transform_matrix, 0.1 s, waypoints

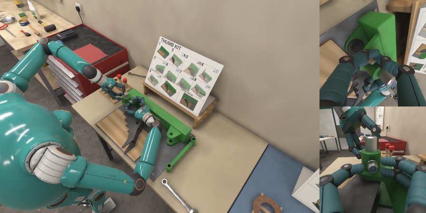R 493 -74 125, 10 99 2, 99 -10 6, 27, tips 0 -23 129, 12 22 131, -12 22 131. L 496 -9 128, 46 -43 -78, 70 -36 61, 0, tips 0 11 144, 12 5 141, -12 -15 146. Base. Camera 81 -682 900, 49 44 -75, 67 -74 0
right matrix: -0.061 0.993 0.101 0.493 -0.018 -0.102 0.995 -0.074 0.998 0.059 0.024 0.125; gripper: 0.027; thumb: 0.000 -0.023 0.129; index: 0.012 0.022 0.131; middle: -0.012 0.022 0.131
left matrix: 0.539 0.705 0.461 0.496 0.831 -0.357 -0.426 -0.009 -0.136 0.613 -0.778 0.128; gripper: 0.000; thumb: 0.000 0.011 0.144; index: 0.012 0.005 0.141; middle: -0.012 -0.015 0.146
base: 0.000 0.000 0.000

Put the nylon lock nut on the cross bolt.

right matrix: -0.065 0.993 0.101 0.489 -0.021 -0.103 0.994 -0.085 0.998 0.062 0.028 0.130
left matrix: 0.538 0.711 0.452 0.496 0.830 -0.356 -0.429 -0.009 -0.144 0.606 -0.782 0.128; thumb: 0.000 0.010 0.144; index: 0.012 0.006 0.141; middle: -0.012 -0.014 0.146
